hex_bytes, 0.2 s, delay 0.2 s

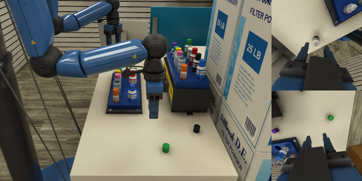R 64 454 655, 3 100 1, 0 1 -100, 42. L -116 443 1256, 0 100 -1, -67 -1 -74, 54. Base. Camera 566, 1 50 87, 100 -1 0

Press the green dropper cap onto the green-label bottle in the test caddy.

8A091C8F38057E07FC8DC7FB7FF8048008008006D5800800800
